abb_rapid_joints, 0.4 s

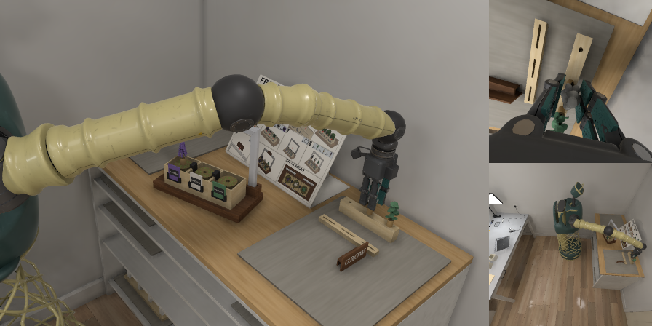R joints 116 34 19 51 -34 -67 -99, 930 -589 101, 0 0 -100, 100 0 0, 29. Torso joints 629. Base. Camera -118 -1201 915, 57 63 -53, 76 -65 4
MoveAbsJ [115.9,33.7,18.7,51.4,-34.0,-67.4,-98.8], vmax, fine, tool0;
g_MoveTo 29.1;
Set_torso [628.9];
Set_base [0.0,0.0,0.0];

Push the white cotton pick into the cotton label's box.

MoveAbsJ [120.9,33.7,17.6,53.8,-34.3,-69.8,-98.1], vmax, fine, tool0;
g_MoveTo 19.5;
